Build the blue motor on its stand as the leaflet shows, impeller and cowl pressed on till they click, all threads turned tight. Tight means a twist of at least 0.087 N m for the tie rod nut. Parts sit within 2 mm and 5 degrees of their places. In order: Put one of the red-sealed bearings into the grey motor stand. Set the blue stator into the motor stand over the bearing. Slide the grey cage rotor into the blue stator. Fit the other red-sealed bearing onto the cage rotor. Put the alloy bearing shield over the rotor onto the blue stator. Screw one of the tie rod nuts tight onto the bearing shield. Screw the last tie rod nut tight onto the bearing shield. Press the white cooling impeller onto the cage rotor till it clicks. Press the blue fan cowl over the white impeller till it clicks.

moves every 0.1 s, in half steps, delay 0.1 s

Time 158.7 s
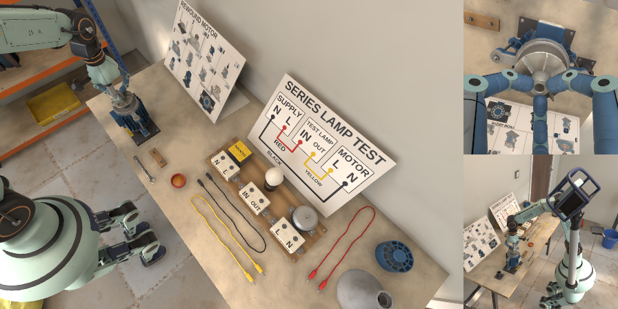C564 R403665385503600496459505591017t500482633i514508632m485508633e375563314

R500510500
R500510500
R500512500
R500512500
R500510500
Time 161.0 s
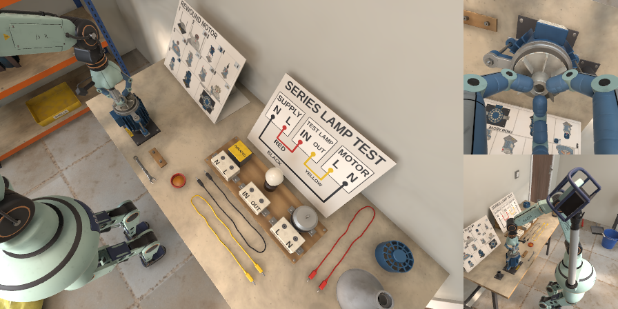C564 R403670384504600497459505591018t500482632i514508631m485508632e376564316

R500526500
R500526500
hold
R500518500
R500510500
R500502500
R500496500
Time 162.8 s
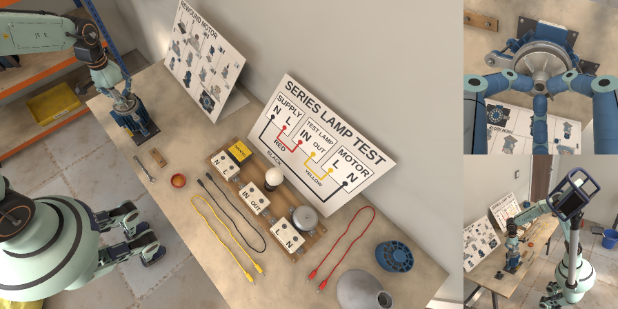C564 R403668384504600496459505591019t500481632i514509632m485508633e375564315

R500468500t500494500
R499464498t500497500m497503500
R500470500
R500482500
Rt500501500
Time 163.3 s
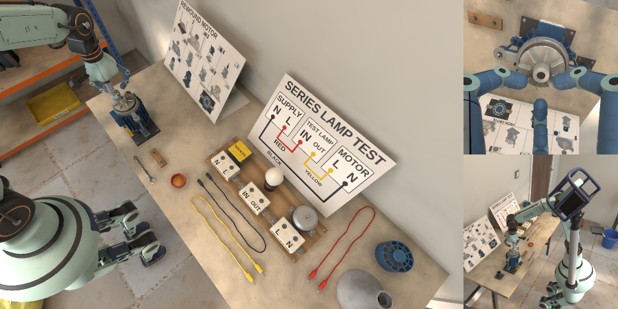C564 R403660384504600496459505591034t500474633i521512632m479512633e374562312

hold
hold
hold
B501498500
B501495500
B502492500
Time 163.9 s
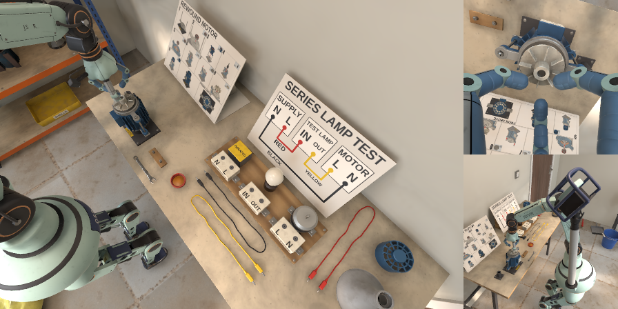C564 R403660384504600496459505591033t500475633i521512632m479512633e375562312

B503489500
B504487500
B504485500
B504482500
B505480500
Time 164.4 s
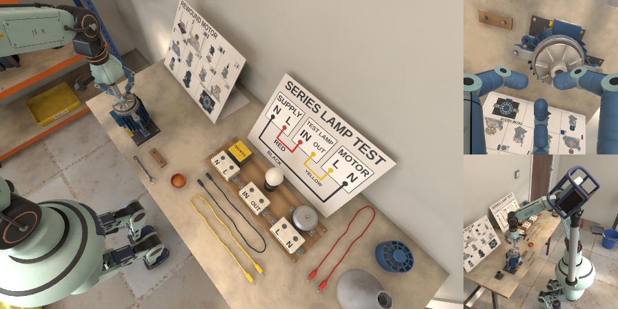C564 R411660379504600496459505591033t500475633i521512632m479512633e381562307

B506478500
B507476500
B507473500
B508471500
B508471500
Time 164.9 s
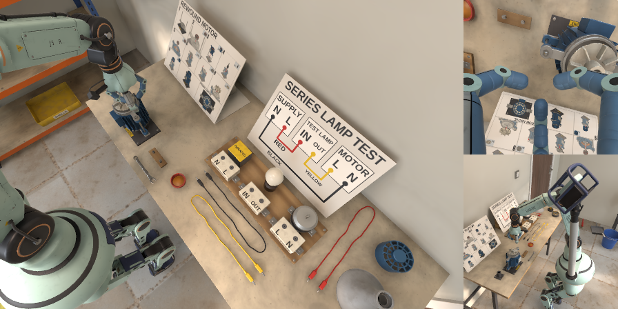C564 R422660371504600496459505591033t500475633i521512632m479512633e393562299

B508469500
B509467500
B509465500
B510464500
B510463500
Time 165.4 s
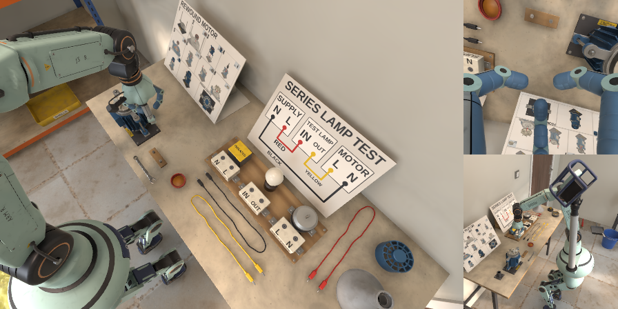C564 R440660359504600496459505591033t500475633i521512632m479512633e409562289

B510463500
B510463499
B510461499
B511460500
B511460500
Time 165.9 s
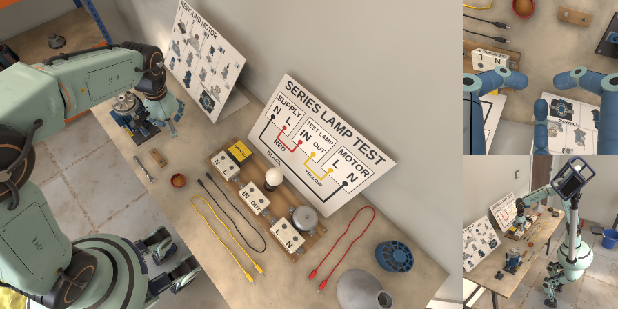C564 R458660347504600496459505591033t500475633i521512632m479512633e428562276

B510461500
B510461500
B511461500
B511461500
B510462500
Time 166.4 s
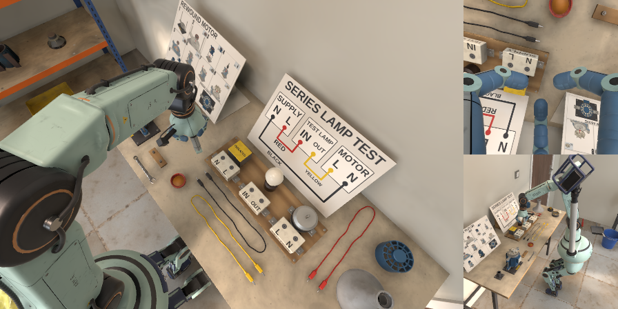C564 R477660335504600496459505591033t500475633i521512632m479512633e446562264

B510463500
B510464500
B509465500
B509467500
B508468500
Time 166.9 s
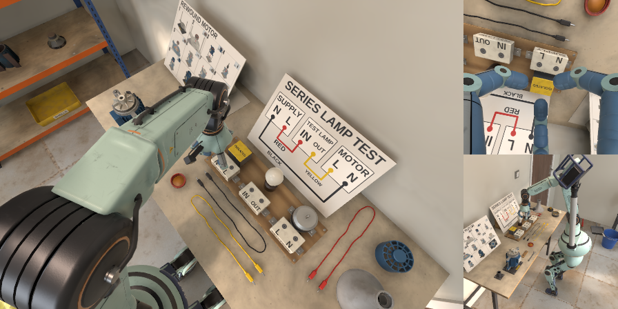C564 R492660325504600496459505591033t500475633i521512632m479512633e463562253

B508470500
B508472500
B507473500
B506475500
B506477500
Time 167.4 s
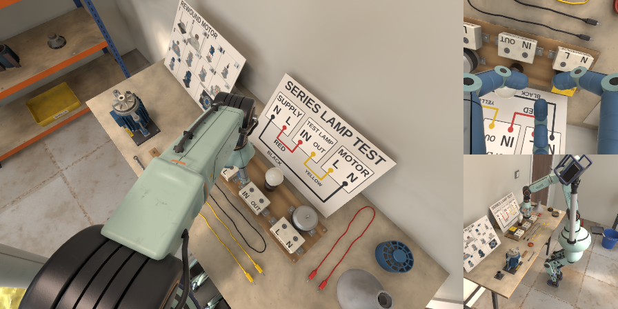C564 R506660315504600496459505591033t500475633i521512632m479512633e476562244

B506479500
B505482500
B504485500
B504487500
B503489500
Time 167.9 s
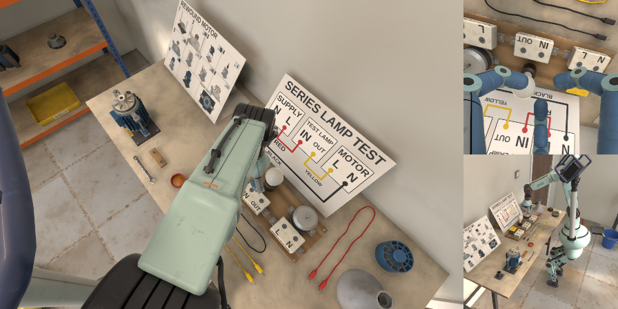C564 R514660310504600496459505591033t500475633i521512632m479512633e485562238

B502491500
B501494500
hold
hold
hold
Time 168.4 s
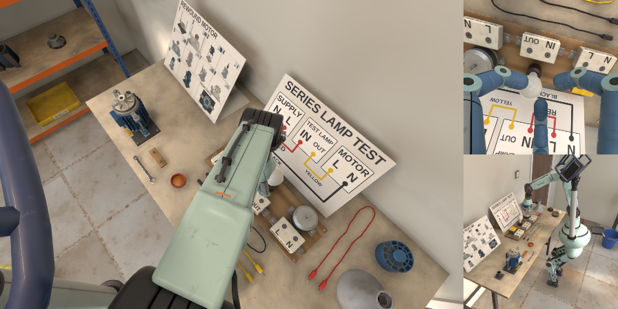C564 R515660309504600496459505591033t500475633i521512632m479512633e487562236

hold
hold
R518504492t500493500i506504500m494504500
R539508485500502500500
R565514473501504502500i505503500
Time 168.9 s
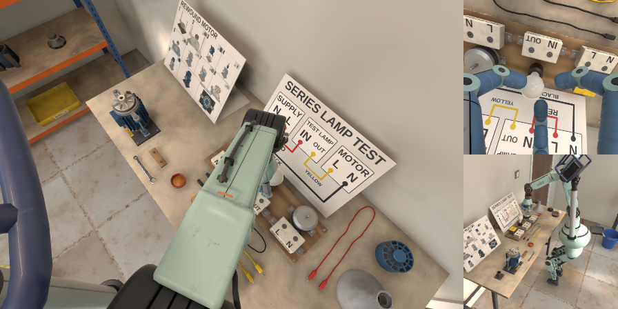C564 R519661307503600496460505591043t500470633i525515632m475515633e488563236

R588520465501506502500
R602522459502506499500
R613524454502506499500
R615526453500506500500
R613524454500506500500
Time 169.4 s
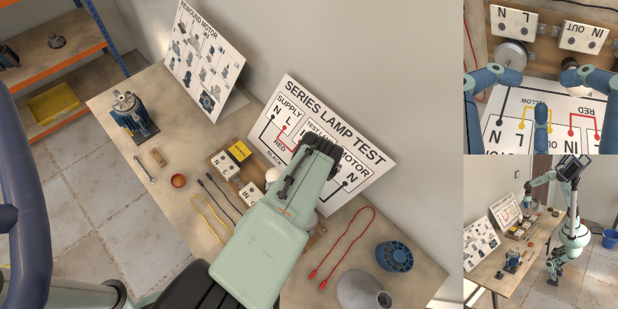C564 R551668295501600497465503594048t500468633i527516633m473516633e498566238

R615526453500508500500
R613526454501508497500
R617526453501506497500
R616526455502506499500
R614532456500506500500
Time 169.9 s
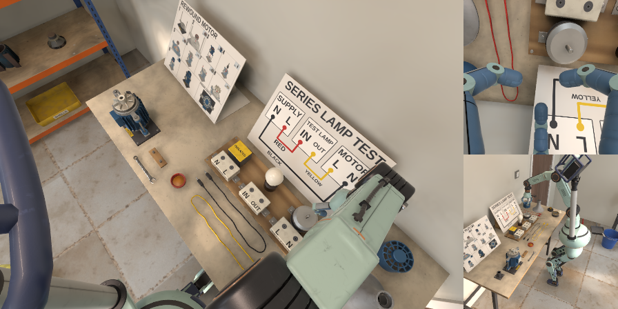C564 R582675283500600499471502596048t500468633i527516632m473516633e514575240

R611538455500506500500
R611542455501506497500
R609546456501506497500
R608548458502508499500
R607548459502508499500
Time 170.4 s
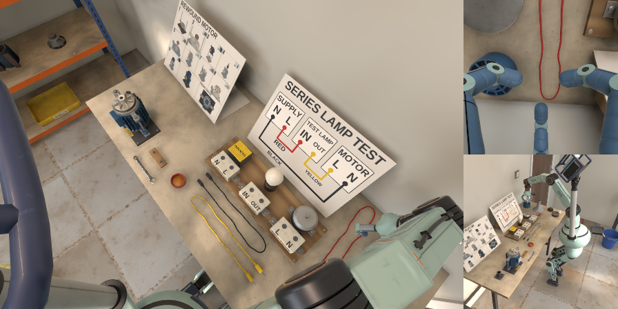C564 R610686272499600499477501597048t500468633i527516632m473516633e536594239

R595544462501506497500
R584540467501504497500
R560528478501504497500
R540518487
R519508494500502500500
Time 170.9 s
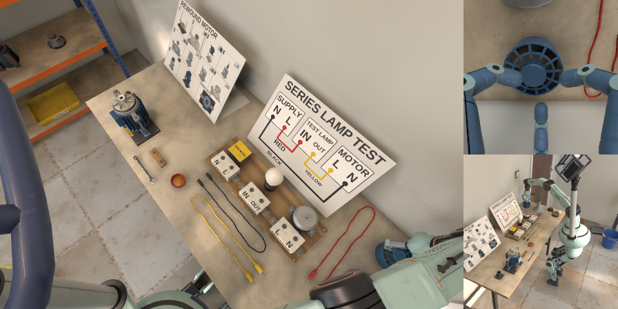C564 R630694264500600500481500598048t500468633i527516632m473516633e549614236

hold
hold
hold
R500520500499500498500
R501540497
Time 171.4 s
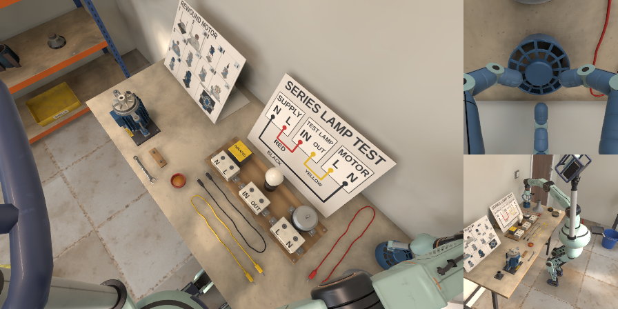C564 R630697264500600500481500598048t500468633i527516632m473516633e550616236

R500542500
R500532500501500497500
R500518500
hold
hold
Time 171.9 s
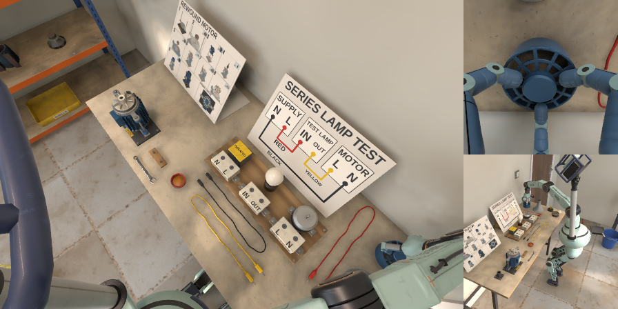C564 R631704263501600500482500598048t500468633i527516632m473516633e551618237

hold
Rt500504500i496497500m504497500
hold
R499500498i496497500m505497500
Rt500506500i496498500m505497500
Rt500501500i496498500m505497500
Ri499500500m501499499
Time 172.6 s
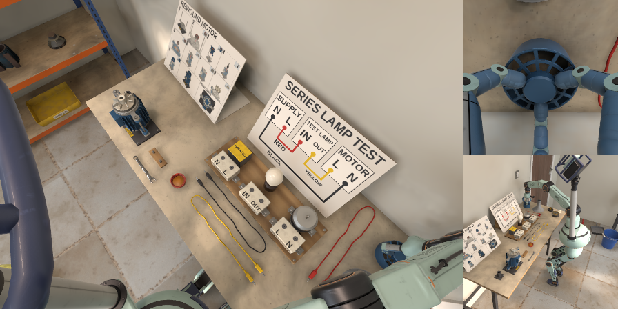C564 R630704263501600500482500598037t500473633i523513633m478513634e551617237

Rt500509495i488493492m513492491
Rt500519489i477487482m523487481
Rt500524484i471484474m529483473
Rt500523485i472484476m528484475
R498488501
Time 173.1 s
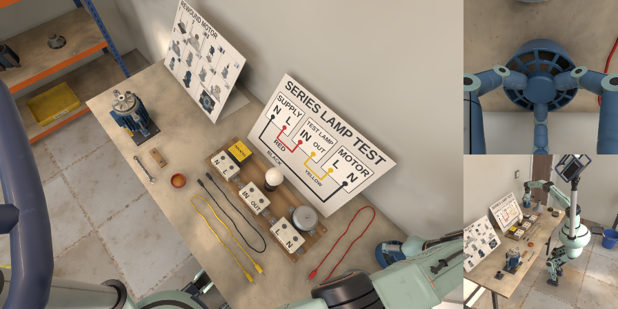C564 R630704263501600500482500598034t500475632i521513631m479512632e551617237

R495468502t500521486i474484478m527484477
R481448511t500518489i477486483m523486482
R455432522t500516490i479487485m521487484
R430426535t500518489i477486482m524486482
R413428545t500520487i474485479m526485479
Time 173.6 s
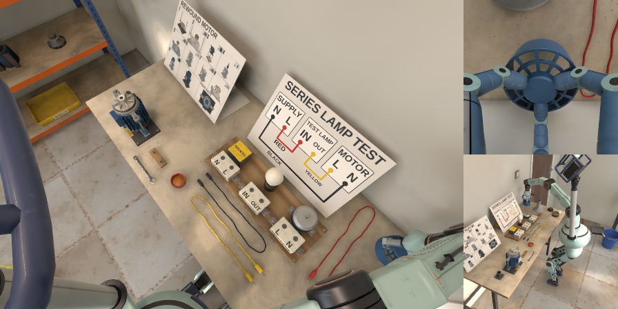C564 R619687269502600500482500598034t500475632i521513632m479512632e542602238

R402432550499502503500t500523484i472483475m528484475
R398434552
R396438551499502503500t500522485
R396442553
R391450555501502502500
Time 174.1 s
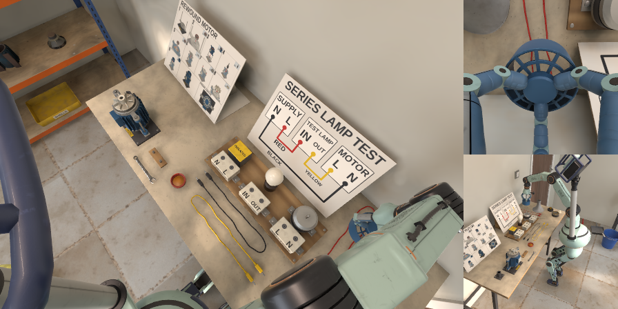C564 R593672282501600500483500599034t500475632i521513631m479512632e522581240

R387464557
R384476560501502502500
R384484560
R383486561499502503500
R384488560
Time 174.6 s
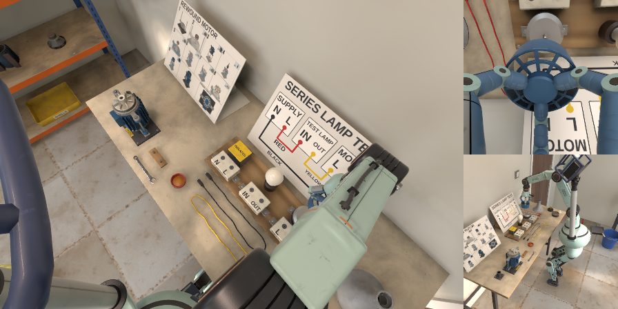C564 R558665299501600500485500599034t500475632i521513631m479512632e504570241

R383488561501502502500
R384488558
R382488559501502502500
R383488561
R383488561501502502500
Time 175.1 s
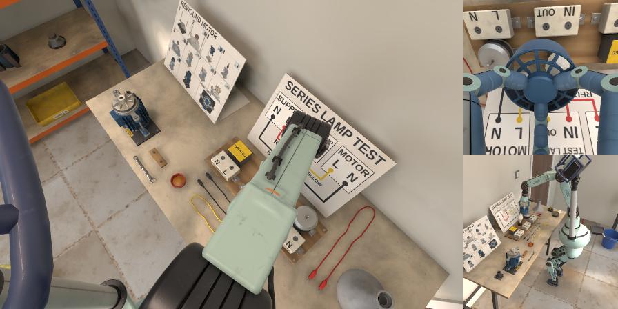C564 R529662313501600500486500599034t500475632i521513631m479512632e493566242

R384490560
R383490561501502502500
R383488561
R381488562501502502500
R381488562
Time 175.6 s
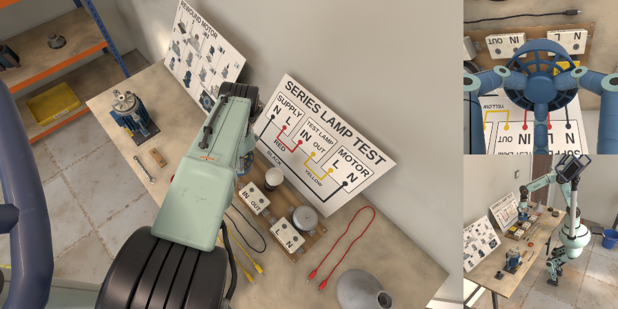C564 R494658330501600500488500599034t500475632i521513631m479512632e484567248

R383490561501502502500
R383490561501502502500
R383490561501502502500
R383488561501502502500
R384488560
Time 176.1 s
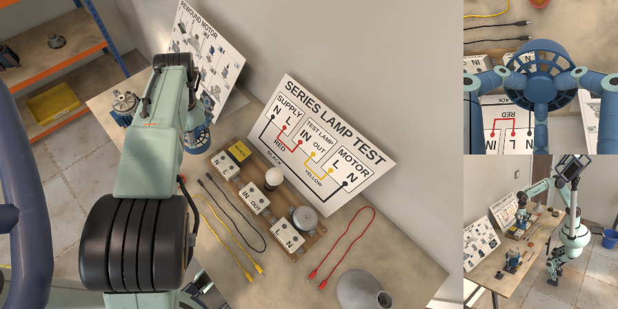C564 R465656345501600500490501600034t500475632i521513631m479512632e473574261

R384490558501502502500t500523484i472483476m528484477
R389490556
R398490552
R421494539503502501500
R444496527
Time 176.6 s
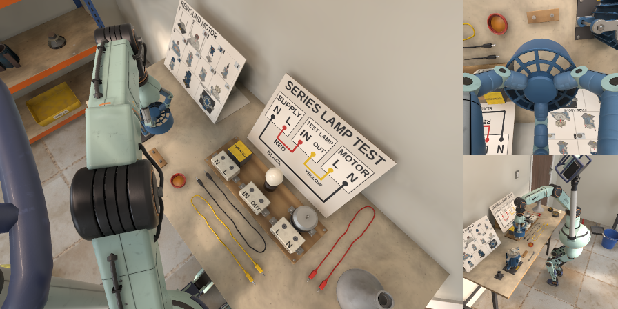C564 R437653359501600500492500600034t500475632i521513632m479513632e459587275

R468496516
hold
hold
hold
R500500500
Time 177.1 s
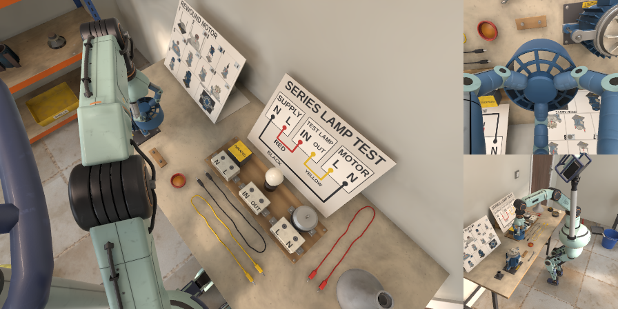C564 R432652361500600500492500600034t500475632i521513632m479513632e456589277

B500502500
B499506500
B497513500
B496519500
B496525500
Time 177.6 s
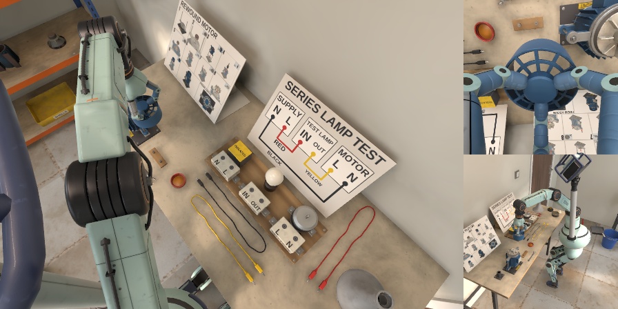C564 R427652365500600501492500600034t500475632i521513632m479513632e452589281

B495529500
B494532500
B494533500
B494534500
B494533500
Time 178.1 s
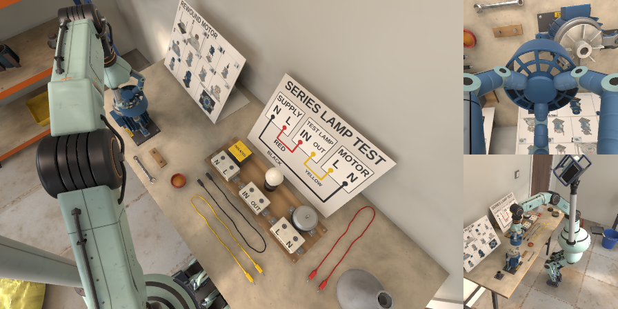C564 R414652375500600500492500600034t500475632i521513632m479513632e438589292

B494530500
B495527500
B496523500
B497517500
B498511500
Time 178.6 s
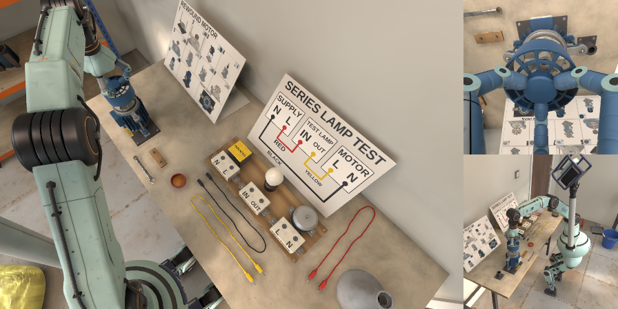C564 R403653384500600500492500600034t500475632i521513632m479513632e427589300

hold
hold
hold
hold
hold
